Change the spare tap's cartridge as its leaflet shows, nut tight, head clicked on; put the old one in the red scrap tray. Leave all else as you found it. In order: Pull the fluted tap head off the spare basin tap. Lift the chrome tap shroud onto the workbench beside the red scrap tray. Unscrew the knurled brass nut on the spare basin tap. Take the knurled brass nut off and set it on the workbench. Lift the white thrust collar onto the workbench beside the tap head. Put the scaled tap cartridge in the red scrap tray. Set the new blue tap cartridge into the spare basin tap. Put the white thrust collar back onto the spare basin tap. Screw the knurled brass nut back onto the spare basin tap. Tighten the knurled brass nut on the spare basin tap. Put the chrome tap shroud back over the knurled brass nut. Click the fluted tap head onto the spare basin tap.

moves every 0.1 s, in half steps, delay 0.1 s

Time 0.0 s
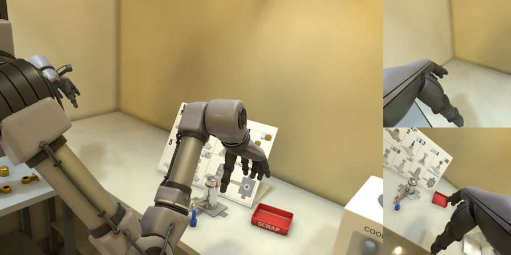C521 R537605437500600500567500575096t515488623i526605624m505606625r484606622l460602603e485610368 L390604579544587522529510405096t515512623i526395624m505394625r484394622l460398603e328611495

hold
R500496500 L500496500
R500488500e500488500 L500488500e500488500
R500476500e498474499 L500476500e500474500
R500464500e498462499 L500462500e501462498
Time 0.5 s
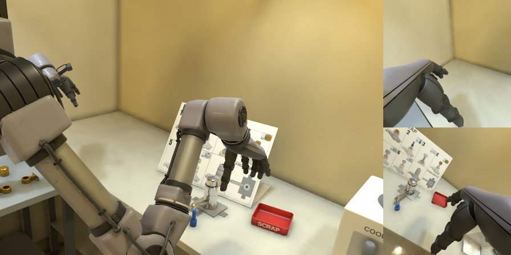C521 R537602437500600500567500575096t515488623i526605624m505606625r484606622l460602603e485607368 L390601578544587522529510405096t515512623i526395624m505394625r484394622l460398603e328608495

R500456500e502456501 L500454500e501456503
R500444500e507452503 L500444500e501452507
R500446500e505454503 L500448500e502454505
R500456500e502458501 L500456500e502458501
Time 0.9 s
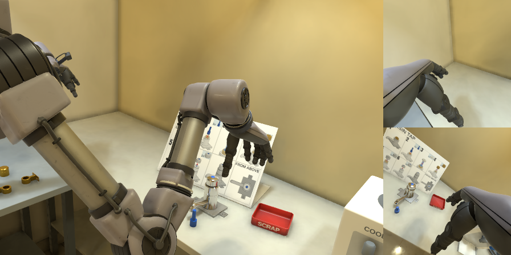C521 R537592437500600500566500575096t515488623i526605624m505606625r484606622l460602603e486600369 L390592578544587522529510405096t515512623i526395624m505394625r484394622l460398603e328601496

R500460500e500458500 L500460500e500458500
R500460500e498458499 L500460500e501458498
R500460500e498458499 L500460500e499458497
R500458500e500458500 L500458500e500458500
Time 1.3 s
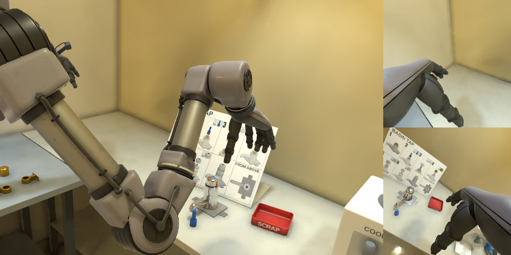C521 R537584437500600500567500575096t515488623i526605624m505606625r484606622l460602603e486591369 L390583578544587522529510405096t515512623i526395624m505394625r484394622l460398603e328592496

R500458500e502458501 L500458500e499458502
R500460500e500460500 L500460500e500460500
R500460500e500460500 L500460500e498458499
R500458500e500458500 L500458500e500458500
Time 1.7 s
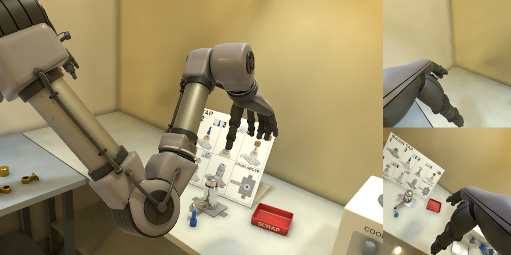C521 R537575437500600500567500575096t515488623i526605624m505606625r484606622l460602603e486582369 L390575578544587522529510405096t515512623i526395624m505394625r484394622l460398603e328584496

R500458500e500458500 L500458500e500458500
R500458500e500458500 L500458500e500458500
R500460500e498458499 L500460500e499458497
R500464500e496460498 L500464500e500458496
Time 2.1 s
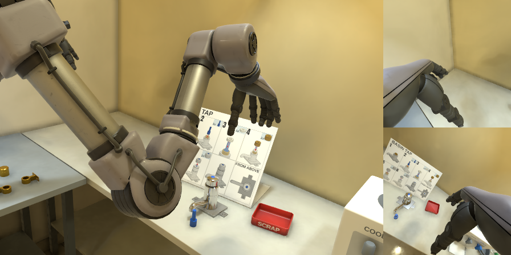C521 R537566436500600500567500575096t515488623i526605624m505606625r484606622l460602603e486573369 L390566578544587522529510405096t515512623i526395624m505394625r484394622l460398603e328575496

R500474500e493466497 L500474500e499464493
R500486500e495480497 L500486500e498478495
hold
hold
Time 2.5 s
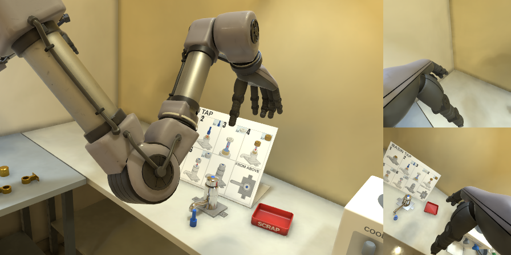C521 R537562437500600500567500575096t515488623i526605624m505606625r484606622l460602603e485566368 L390561579544587522529510405096t515512623i526395624m505394625r484394622l460398603e328568495

hold
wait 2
R498502499
R494512499499496497500
R482532496496490494500
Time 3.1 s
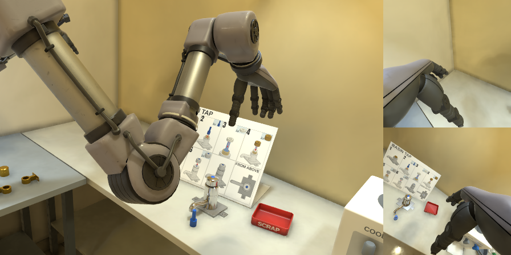C521 R537562437500600500566500575096t515488623i526605624m505606625r484606622l460602603e485567368 L390561579544587522529510405096t515512623i526395624m505394625r484394622l460398603e328568495

R469554492494482490500
R457572484493478488500
R447580477493474483500
R439586469490470480500
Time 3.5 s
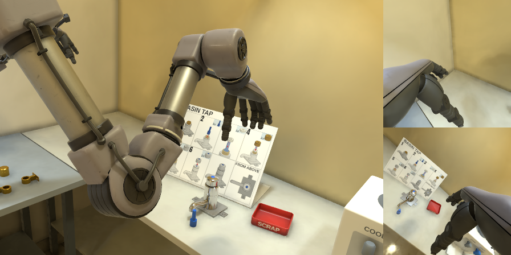C521 R531572435507600497558499582096t515488623i526605624m505606625r484606622l460602603e476572364 L390561579544587522529510405096t515512623i526395624m505394625r484394622l460398603e328568495

R433582464490470480500
R435570460490472480500
R442556459489476481500
R450544461490480484500
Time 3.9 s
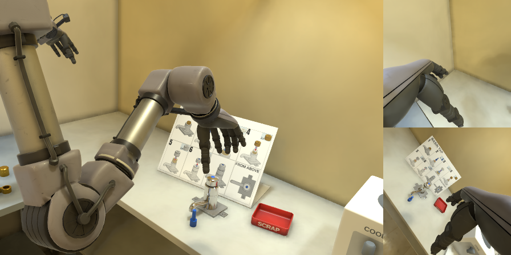C521 R519588427523597493539498592096t515488623i526605624m505606625r484606622l460602603e456578352 L390561579544587522529510405096t515512623i526395624m505394625r484394622l460398603e328568495

R461530470493484488500
R476516480496490494500
R491506491499496497500
hold
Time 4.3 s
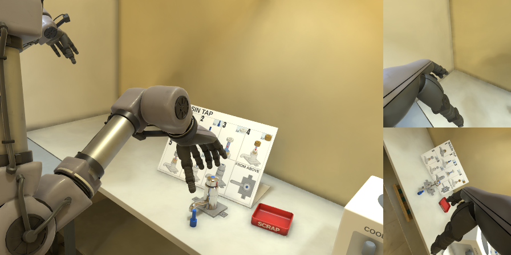C521 R511595421533594491528500596096t515488623i526605624m505606625r484606622l460602603e443578344 L390561578544587522529510405096t515512623i526395624m505394625r484394622l460398603e328568495

hold
hold
B504502500
B511507500
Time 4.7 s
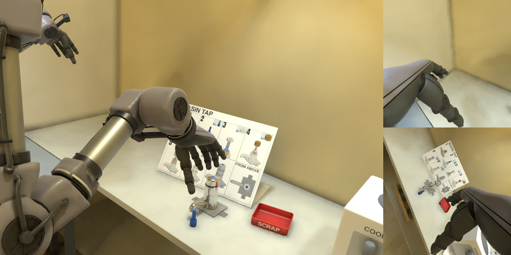C521 R511595420533594491528500596096t515488623i526605624m505606625r484606622l460602603e443578343 L390561579544587522529510405096t515512623i526395624m505394625r484394622l460398603e328568495

B521514500
B532520500
B541525501
B548529501
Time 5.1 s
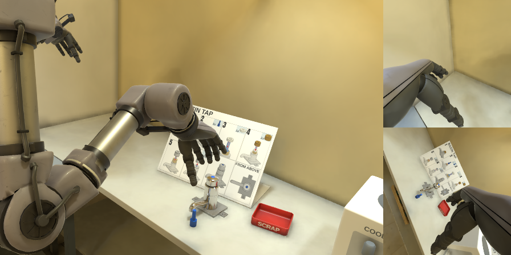C521 R512595432533594491528500596096t515488623i526605624m505606625r484606622l460602603e444578352 L392561590544587522529510405096t515512623i526395624m505394625r484394622l460398603e329568504

B551532501
B555535500
B558537500
B558537500
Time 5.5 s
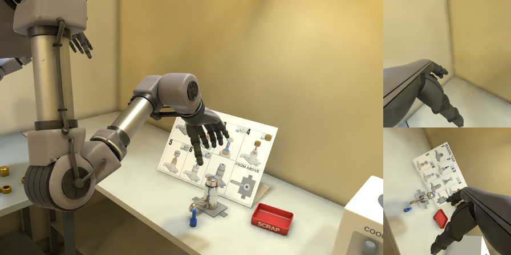C521 R517595458533594491528500596096t515488623i526605624m505606625r484606622l460602603e449578377 L396561616544587522529510405096t515512623i526395624m505394625r484394622l460398603e333568528

B555535501
B552532501
B548529501
B541525500
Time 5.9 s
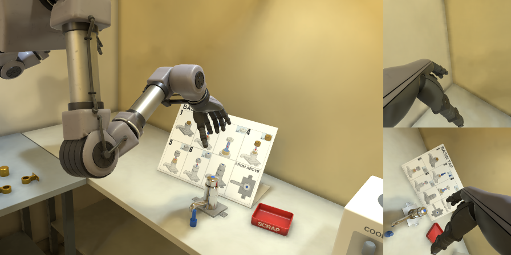C521 R522595488533594491527500596096t515488623i526605624m505606625r484606622l460602603e455578410 L401561646544587523529510405096t515512623i526395624m505394625r484394622l460398603e339568561

B533521500
B524515500
B513509500
hold
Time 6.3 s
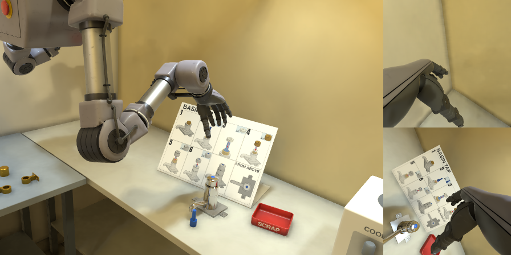C521 R524595501533594491527500596096t515488623i526605624m505606625r484606622l460602603e456578422 L403561658544587523529510405096t515512623i526395624m505394625r484394622l460398603e341568573

hold
hold
hold
hold
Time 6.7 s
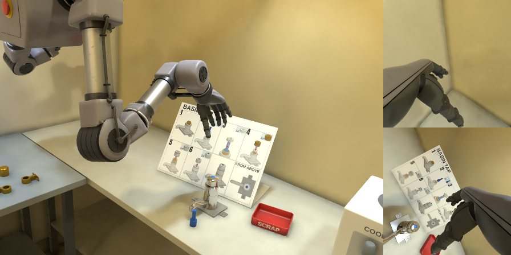C521 R524595500533594491527500596096t515488623i526605624m505606625r484606622l460602603e456578423 L403561658544587522529510405096t515512623i526395624m505394625r484394622l460398603e341568574

hold
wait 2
Rr501484501l501495502
Rr504456492l506472506
Rr505439465l512443490
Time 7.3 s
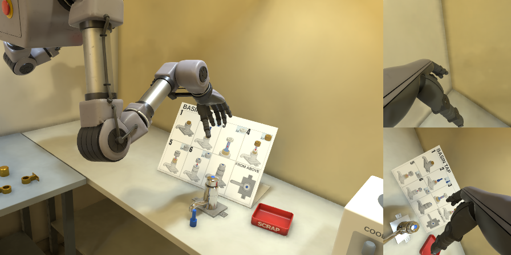C521 R524595500533594491527500596096t515488623i526605624m505606625r485596623l461598605e456578423 L403561658544587523529510405096t515512623i526395624m505394625r484394622l460398603e341568574

Rr503453448l511443461
Rr501479458l506468454
Rl501494470
Rr500499494l499502489
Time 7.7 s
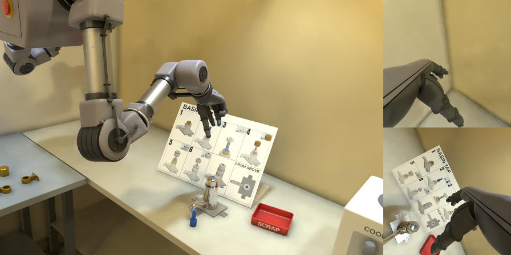C521 R524595500533594491527500596096t515488623i526605624m505606625r489539572l473537567e456578423 L403561658544587523529510405096t515512623i526395624m505394625r484394622l460398603e341568574

Rt500501500i500499500m500499500r500501496l500500495
R501510498500498500500t500504501i500496501m500495500
R503524499500496500500t500507501i499493501m500492500
R506552496499490502500t500509501i499491501m500490500
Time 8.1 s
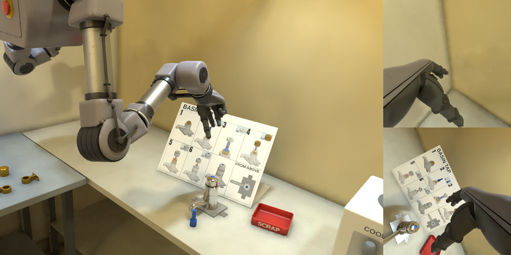C521 R524596500533594491526500596096t515490624i526603625m505603625r489540567l473538559e456578422 L403561658544587523529510405096t515512623i526395624m505394625r484394622l460398603e341568574

R509576495501486503500t500511500i499490500m500490500
R512592494501482503500t500511500i499490500m500489500
R512598493501480503500t500511500i499490500m500489500
R512584494501484503500t500506500i500496500m500495500
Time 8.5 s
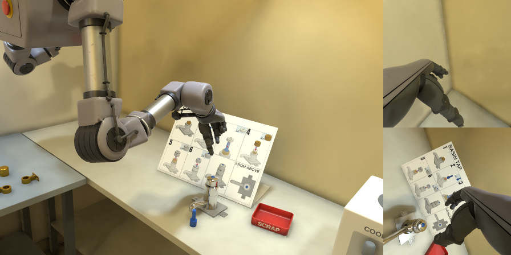C521 R526613500532595494516500599071t515504624i524589626m505590625r489540566l473537559e457576418 L403561658544587522529510405096t515512623i526395624m505394625r484394622l460398603e341568574

R509564495501488503500t500505500i500496500m500495500
R505542498502492501500i500500499m500499500
R503526499500494500500t500512499i500495499m500494499r500500498l500500499
R501516498500496500500t500501500i500499500m500499500r500500499l500500501
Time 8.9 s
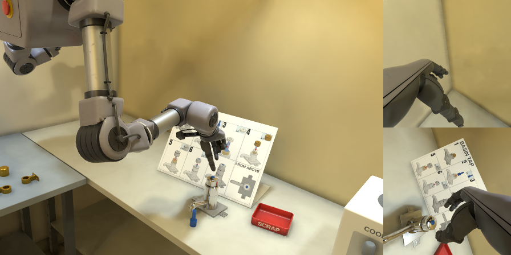C521 R528625499531595498508500600059t515510624i524585625m505584625r489540566l473537559e458575417 L403561658544587523529510405096t515512623i526395624m505394625r484394622l460398603e341568574

R502508501l500500501
Rr500500501
R500500500
hold
hold
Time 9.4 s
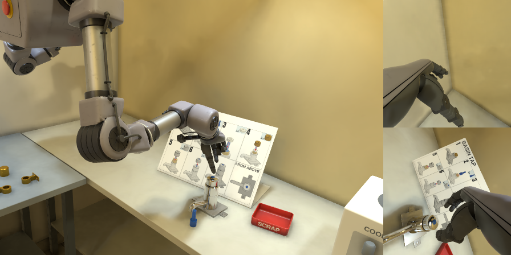C521 R528626499531595498507500600058t515511624i524584625m505583625r489540566l473537560e458575418 L403561658544587523529510405096t515512623i526395624m505394625r484394622l460398603e341568574

hold
R500514500t500501500
R500530500t500506500i500498500m500498500r500500499l500500499
R500550500t500501500i500499500m500499500r500499500
R500562500t500505500i500498500m500497500r500499500
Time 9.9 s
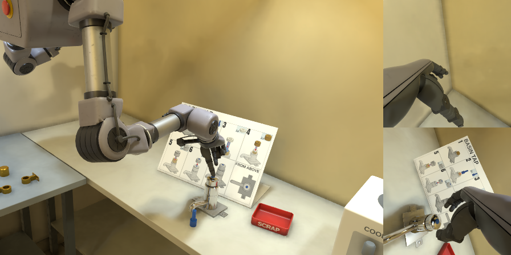C521 R528630499531595498507500600054t515514624i524583625m505582625r489540566l473537559e457576419 L403561658544587523529510405096t515512623i526395624m505394625r484394622l460398603e341568574

R500554500t501516498i499491500m500491499r500500498l500500498
R499538502t500502500i500497500m500497500r500501500l500500501
R499518502t500498500i500496500m500496500l500500501
Ri500496500m500496501
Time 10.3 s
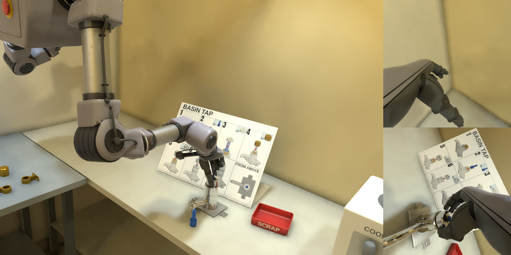C521 R528641499531595498507500600045t515517624i523578626m505577625r489540565l473537559e455578423 L403561658544587522529510405096t515512623i526395624m505394625r484394622l460398603e341568574

Rm500495500
R500500500i499494500m500495500
Ri499494500m500494500
Ri499494500m500495500
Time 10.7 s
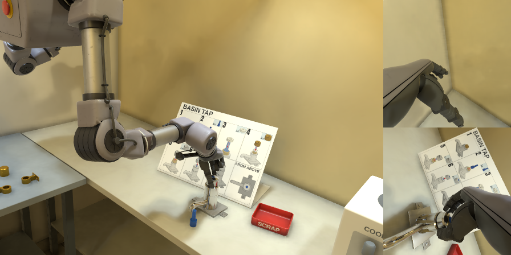C521 R528641499531595498507500600042t515515624i523572626m505571625r489540566l473537560e454578423 L403561658544587523529510405096t515512623i526395624m505394625r484394622l460398603e341568574

Ri499494500m500495500
Ri499494500
Rt501512499i500495498m500495498l500500499
Rt502528494i499489496m500489495r500500497l500500498
Rt504541488i499482493m500483492l500500497
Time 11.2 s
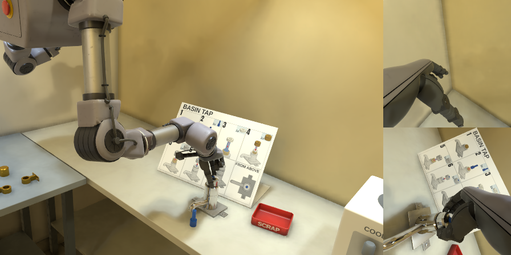C521 R528641499531595498507500600036t515516624i522567625m505566625r489540566l473537559e454578424 L403561658544587523529510405096t515512623i526395624m505394625r484394622l460398603e341568574

Rt504540487i498481493m500482492r500500497
R500500500t504540486i498478492m500480491r500500497l500500498
Rl500500498
R500498500r500500497l500500498
R500488500r500501497l500500498
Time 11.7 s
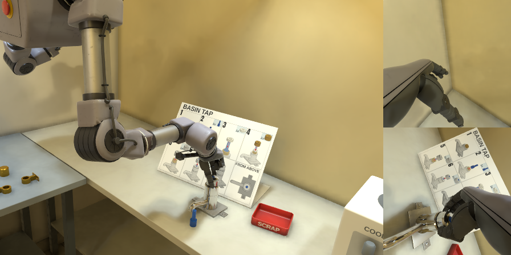C521 R528641499531595498507500600033t514518624i522567625m505566625r489541561l473538555e455578423 L403561658544587523529510405096t515512623i526395624m505394625r484394622l460398603e341568574

R500474500
R497456501r500501497l500501498
R493454501500498500500
R472462507500494500500
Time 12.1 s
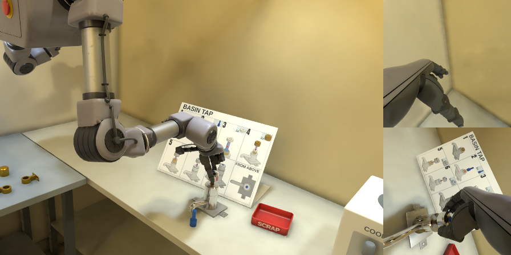C521 R527635499531595498507500600033t514518624i522567625m505567625r488542557l473538553e455577421 L403561658544587522529510405096t515512623i526395624m505394625r484394622l460398603e341568574

R449478513500488500500t505539486r500501499l500501499
R422502520499482502500
R409524523499478502500
R407548524500478500500l500501499
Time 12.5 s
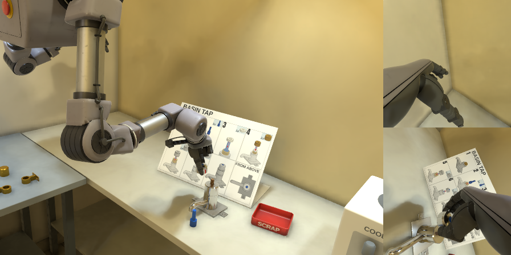C521 R515632502531595501497500600033t514518624i522567625m505567625r488543556l472539552e448578422 L403561658544587523529510405096t515512623i526395624m505394625r484394622l460398603e341568574

R414562523502480501500
R419570521502480501500
R422574520500480500500
R425574518500482500500
